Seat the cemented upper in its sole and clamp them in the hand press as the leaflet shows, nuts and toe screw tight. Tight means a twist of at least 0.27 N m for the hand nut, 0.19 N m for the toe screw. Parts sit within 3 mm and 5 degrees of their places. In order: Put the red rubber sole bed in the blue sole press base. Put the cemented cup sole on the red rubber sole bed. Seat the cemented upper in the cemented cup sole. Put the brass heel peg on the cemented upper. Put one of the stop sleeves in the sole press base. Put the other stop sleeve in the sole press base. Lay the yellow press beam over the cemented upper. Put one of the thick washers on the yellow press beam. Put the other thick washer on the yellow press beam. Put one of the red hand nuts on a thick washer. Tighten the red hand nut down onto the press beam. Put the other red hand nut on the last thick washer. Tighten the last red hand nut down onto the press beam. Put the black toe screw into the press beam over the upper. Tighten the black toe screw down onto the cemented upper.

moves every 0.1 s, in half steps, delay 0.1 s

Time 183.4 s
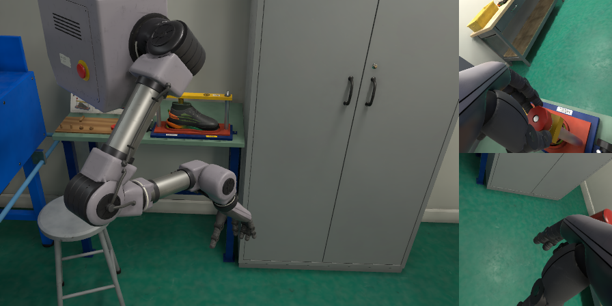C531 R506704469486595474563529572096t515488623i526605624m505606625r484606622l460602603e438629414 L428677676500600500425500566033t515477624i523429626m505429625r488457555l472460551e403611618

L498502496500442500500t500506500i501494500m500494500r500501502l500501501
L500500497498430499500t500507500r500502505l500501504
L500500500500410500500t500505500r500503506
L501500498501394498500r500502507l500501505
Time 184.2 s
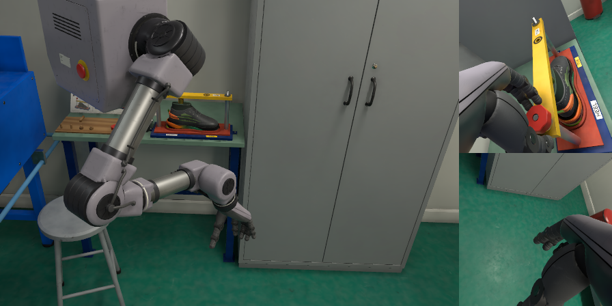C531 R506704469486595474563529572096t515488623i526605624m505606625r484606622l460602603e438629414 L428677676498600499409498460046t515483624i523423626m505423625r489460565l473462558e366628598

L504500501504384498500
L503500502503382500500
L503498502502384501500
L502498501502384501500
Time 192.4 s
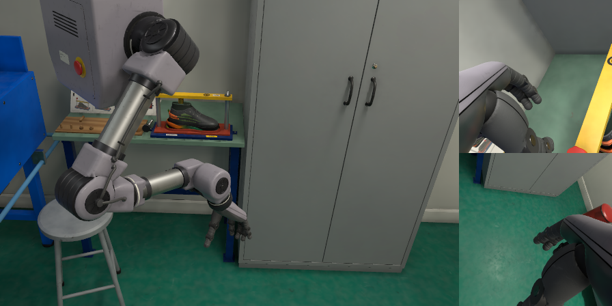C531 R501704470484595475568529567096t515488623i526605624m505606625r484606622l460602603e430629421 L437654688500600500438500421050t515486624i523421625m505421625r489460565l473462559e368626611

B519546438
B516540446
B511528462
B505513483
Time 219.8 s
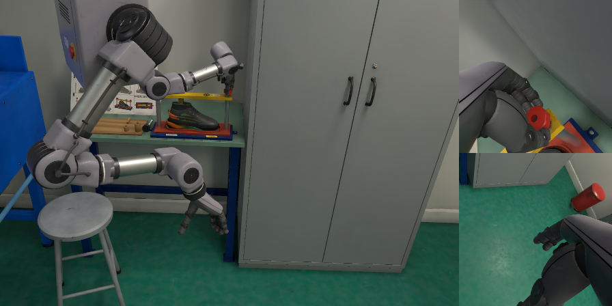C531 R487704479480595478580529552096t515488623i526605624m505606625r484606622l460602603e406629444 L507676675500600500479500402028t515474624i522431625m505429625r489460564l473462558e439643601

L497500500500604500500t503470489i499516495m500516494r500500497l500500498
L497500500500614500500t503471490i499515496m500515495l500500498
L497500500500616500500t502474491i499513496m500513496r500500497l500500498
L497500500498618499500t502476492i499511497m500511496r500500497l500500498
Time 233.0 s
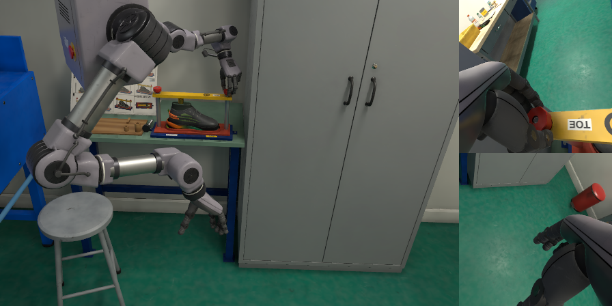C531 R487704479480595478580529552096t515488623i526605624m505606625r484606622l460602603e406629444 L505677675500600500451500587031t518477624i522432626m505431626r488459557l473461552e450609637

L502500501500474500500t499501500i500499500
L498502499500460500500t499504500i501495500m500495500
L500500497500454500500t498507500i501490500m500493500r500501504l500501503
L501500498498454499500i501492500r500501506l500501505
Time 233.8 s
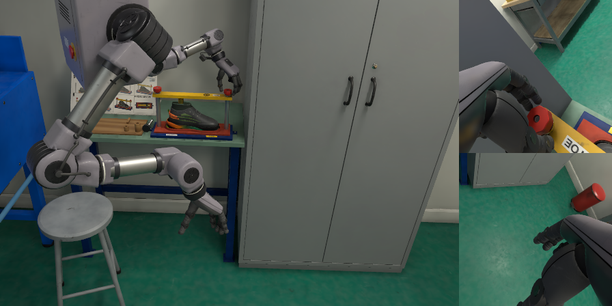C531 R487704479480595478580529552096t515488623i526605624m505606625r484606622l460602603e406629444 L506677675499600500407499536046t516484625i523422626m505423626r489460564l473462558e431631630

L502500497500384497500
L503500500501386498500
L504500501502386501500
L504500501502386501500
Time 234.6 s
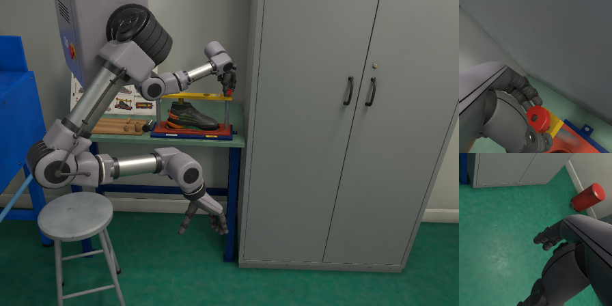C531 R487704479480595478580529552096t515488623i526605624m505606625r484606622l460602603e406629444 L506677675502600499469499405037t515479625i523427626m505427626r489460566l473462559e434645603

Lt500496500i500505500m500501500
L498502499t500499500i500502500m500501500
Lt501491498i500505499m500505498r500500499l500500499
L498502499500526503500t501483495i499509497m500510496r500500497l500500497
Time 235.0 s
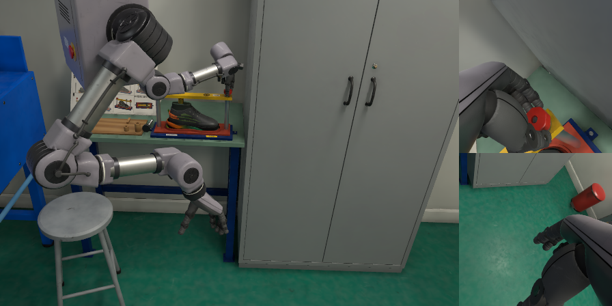C531 R487704479480595478580529552096t515488623i526605624m505606625r484606622l460602603e406629444 L507676675501600500481500402031t515476625i522431626m505429626r489460566l473462559e439643601

L498502499499568502500t501481494i499510497m500511496
L497500500500600500500t501482495i499511497m500512496r500500497
L497500500500612500500t501480494i499511497m500512496r500500497l500500498
L497500500500614500500t501479494i499511497m500512496l500500498
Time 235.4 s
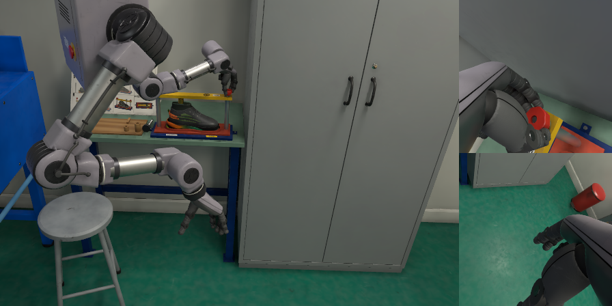C531 R487704479480595478580529552096t515488623i526605624m505606625r484606622l460602603e406629444 L506677675500600500436500423028t516474624i522433625m505431625r489460563l473462556e432645604

L497500500498614499500r500500497l500500498
L497500500498616499500t501480495i499510498m500511497r500499497l500499498
L498500503498616499500
L498500503498616499500t501481495i499509498m500510497r500499497l500499498
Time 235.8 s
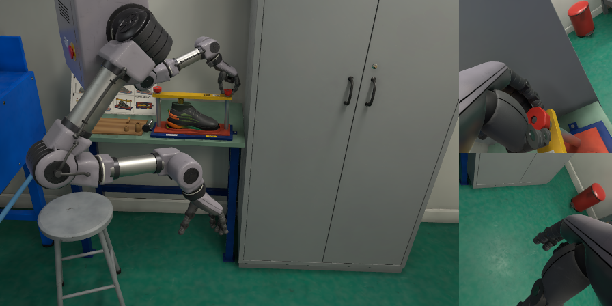C531 R487704479480595478580529552096t515488623i526605624m505606625r484606622l460602603e406629444 L506677675499600500400499493028t515475624i522434625m505431625r488459559l473462554e424642619

L499500504498616499500t500483495i500507498m500508497l500499498
L499500504498604499500t499485496i500506498m500507498r500499498
L500500503498578499500t499487497i500505499m500506499
L502500504498558499500r500499499l500499499
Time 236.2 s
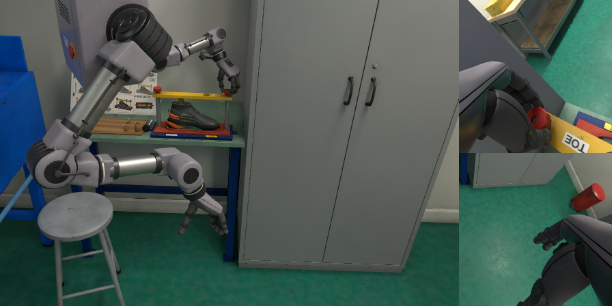C531 R487704479480595478580529552096t515488623i526605624m505606625r484606622l460602603e406629444 L505677675499600500422499563028t516475624i522433625m505432625r488458556l472461552e434628632

L503500502500552500500t498485496i500507498m500507498
L503500502500548500500t498489497i500505498m500506498
L504500501500534500500t499496499i500502499m500502499
Lt500501500i500500501m500499500l500501501
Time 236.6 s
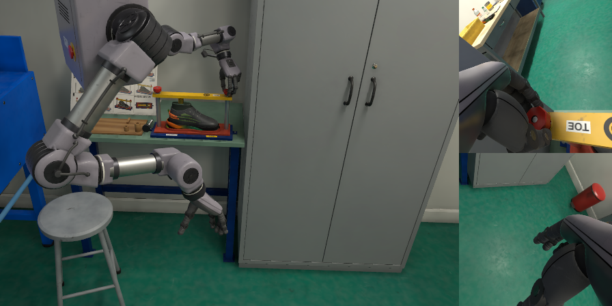C531 R486704479480595478580529552096t515488623i526605624m505606625r484606622l460602603e406629444 L505677675500600499448500586028t517475624i522433625m505431625r488457556l472460551e448613636

L503498500501504498500i500500501
L503498500501500498500t499501500i500499500m500499500
L503500500500484500500t499501500m500499500
L503500500500466500500t499503500i500497499m500497500
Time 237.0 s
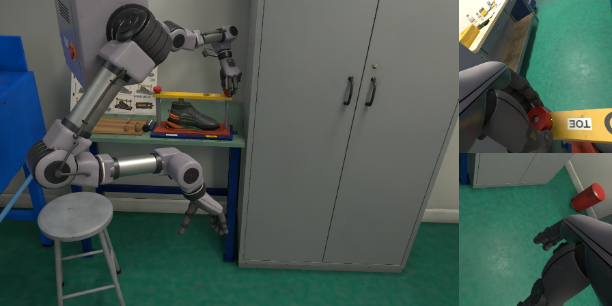C531 R487704479480595478580529552096t515488623i526605624m505606625r484606622l460602603e406629444 L506677675500600500450500587032t517478624i522431626m505430625r488457556l472461552e450609637

L498500499500458500500t498506500i501492500m500494500r500501503l500501502
L498500499500458500500t498507500i501491500m500494500r500501505l500501504
L500500500500454500500t499504500i501494500r500501505l500502505
L501502498500432500500t499501500i500499500r500501506l500501505
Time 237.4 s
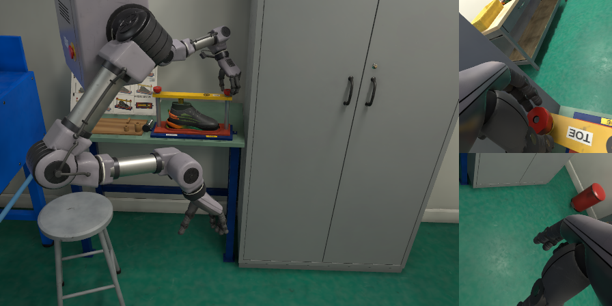C531 R487704479480595478580529552096t515488623i526605624m505606625r484606622l460602603e406629444 L506677675500600500427500568046t515484624i523423625m505424625r488459559l473462554e440622634

L500502497500408500500t500499500r500501505
L500502497498392499500r500501504l500500502
L501500498500386497500t500499500l500500501
L503500500501382498500r500500501l500500501
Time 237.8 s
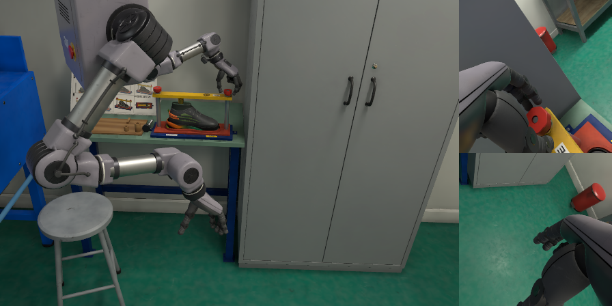C531 R487704479480595478580529552096t515488623i526605624m505606625r484606622l460602603e406629444 L506677675499600499401499510046t515484624i523423625m505423625r489460565l473462559e426636627

L504502498501384498500r500500501
L503502500503384500500
L503500502502384501500t500499500i500501500m500501500
L503500500502384501500t500496500i500505500m500505500
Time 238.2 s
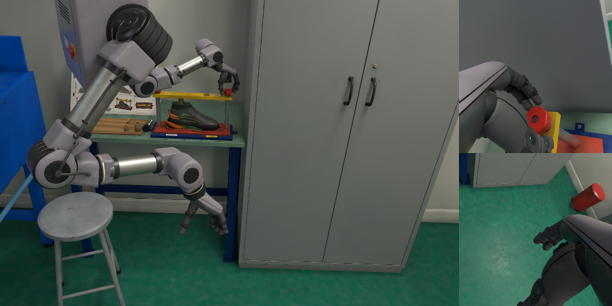C531 R487704479480595478580529552096t515488623i526605624m505606625r484606622l460602603e406629444 L506677675501600499424500435045t515484624i523423625m505423625r489460566l473462559e426645611

L504500501502386501500t500492500
L503500500503422502500t500495500i500505500m500505500
L503498500503466502500t500496500i500505500m500505500
L500500500t500496500i500505500m500505500
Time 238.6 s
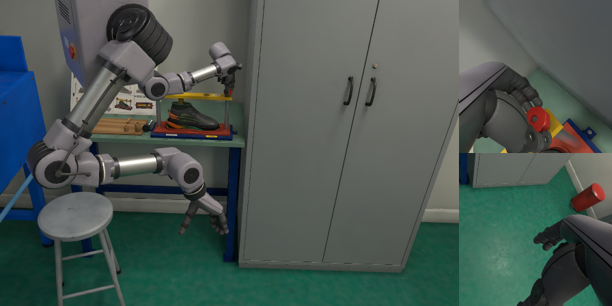C531 R487704479480595478580529552096t515488623i526605624m505606625r484606622l460602603e406629444 L507677675501600500479500402034t515477624i523429625m505428625r489460566l473462559e437644601

Lm500501500
L500502500500502503500t500496499m500503498
L498502499499536502500t501484496i499508498m500509497r500500498l500500498
L498502499499580502500t502478494i499511497m500512496r500500497
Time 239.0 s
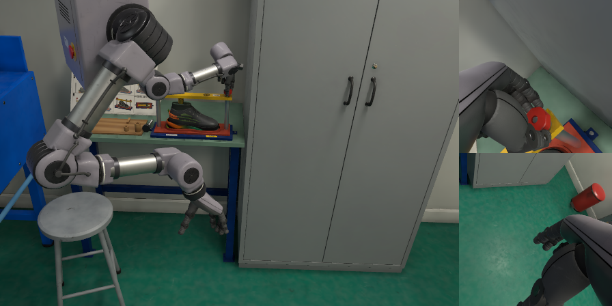C531 R487704479480595478580529552096t515488623i526605624m505606625r484606622l460602603e406629444 L507677675500600500478500402030t515476624i522431626m505429625r489460566l473462559e438643601

L496502499500608500500t501483495i499509497m500510497l500500497
L497502500500614500500t501482495m500510497r500500497
L497500500500616500500t501481494m500511496r500500497l500500498
L497500500498616499500t501480494i499509498l500500498
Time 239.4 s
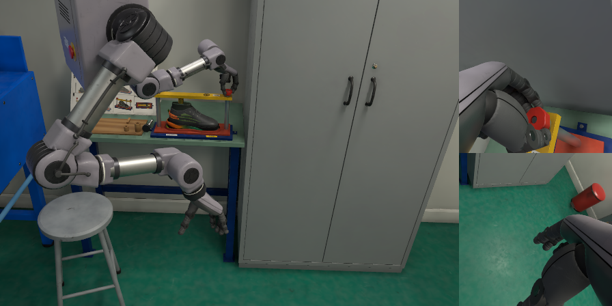C531 R487704479480595478580529552096t515488623i526605624m505606625r484606622l460602603e406629444 L506677675499600500418499442028t516475624i522433625m505431625r489460562l473462556e428645608

L499500502498614499500i499508498m500510497r500500497l500500498
L499500502498616499500l500500498
L499500504498614499500
L499500504498614499500t500480494m500509497r500499498l500499498
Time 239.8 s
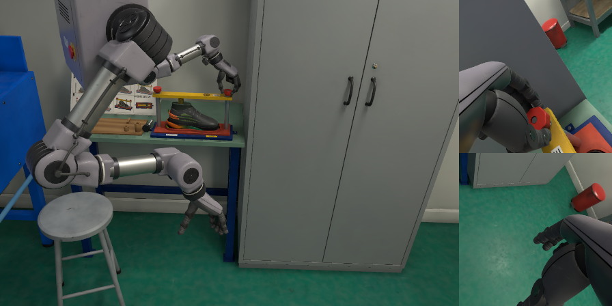C531 R486704479480595478580529552096t515488623i526605624m505606625r484606622l460602603e406629444 L506677675499600501402499519028t516475624i522433625m505431625r489460559l473462554e425638624

L500500503498596499500
L503500502498570499500
L503500502498554499500t499481494r500499498l500499499
L505500504500552500500
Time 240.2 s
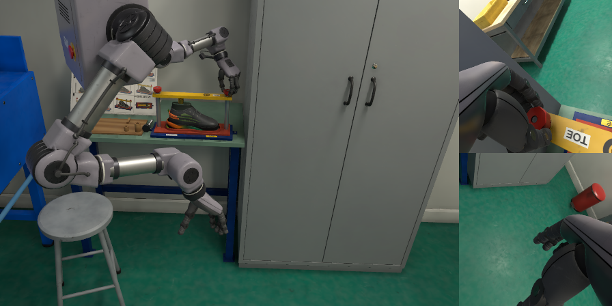C531 R486704479480595478580529552096t515488623i526605624m505606625r484606622l460602603e406629444 L505677675500600500430500572028t517475624i522433625m505431625r488459557l473461552e438624633

L504500501500544500500t499488497i500505499m500506498r500499499
L504498501500528500500t499497500i500502500m500502500r500500501
L503498500500512500500t500501500i500501500m500499500r500501501l500501501
Lt499501500i500499500r500501501
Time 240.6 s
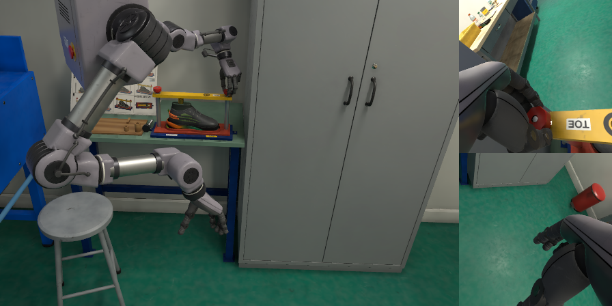C531 R487704479480595478580529552096t515488623i526605624m505606625r484606622l460602603e406629444 L505677675500600499450500587029t518476624i522432625m505431625r488458556l472461552e450609637

L503500500500496500500m500499500
L504500501500482500500t499500500i500499500m500499500
L501500498500466500500t499503500i500497500m500496500
L500500497500458500500t498506500i501492500m500494500r500501504l500500502
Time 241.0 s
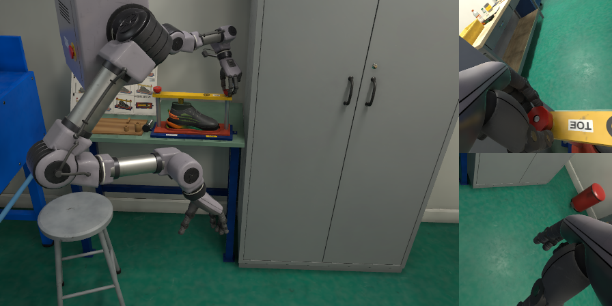C531 R487704479480595478580529552096t515488623i526605624m505606625r484606622l460602603e406629444 L506677676500600500444500583033t518478624i523430625m505429625r488459557l473462553e449611636

L498502499500458500500t497507500i501492500m500494500r500501505l500501504
L500502500500456500500t498504500i500495500r500501506l500501505
L500500500500436500500t499501500r500500505l500500504
L501500498500408500500r500500504l500500503
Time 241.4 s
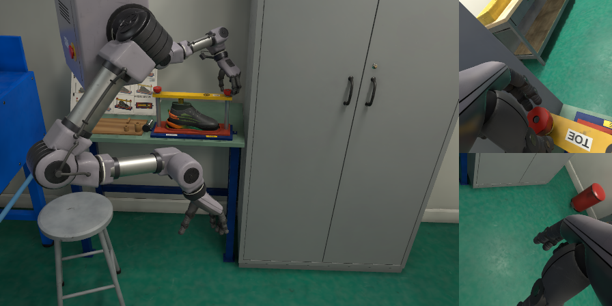C531 R487704479480595478580529552096t515488623i526605624m505606625r484606622l460602603e406629444 L506677675499600500421500561046t515484624i523423625m505423625r489460563l473463557e438625633

L500502497500390500500
L501502496500384497500
L504500498501384498500
L503500500501384498500
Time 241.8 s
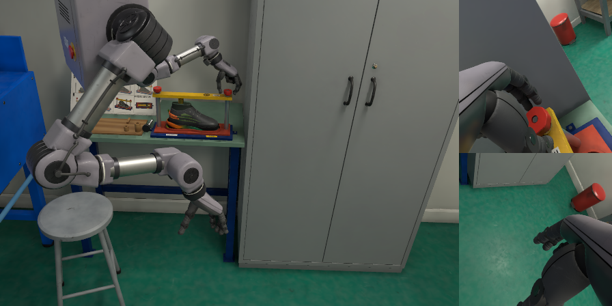C531 R487704479480595478580529552096t515488623i526605624m505606625r484606622l460602603e406629444 L506677675500600499401500489046t515484624i523423625m505423625r489460566l473463559e424639623

L504500501503384500500
L502502501502382501500t500499500i500501500
L503502500502386501500t500496500i500504500m500504500
L504500501503388502500t500495500i500505500
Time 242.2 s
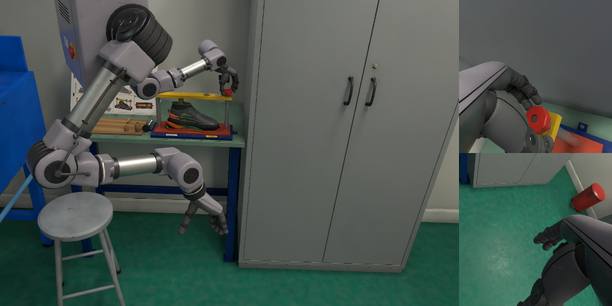C531 R487704478480595478580529552096t515488623i526605624m505606625r484606622l460602603e406629444 L506677675501600498439499420045t515483624i523423625m505423625r489460566l473463559e429646607

L504500501503420502500i500505500m500504500
L503498500503466502500t500496500i500505500m500504500
Lt500496500i500505500m500504500
Li500505500m500504500
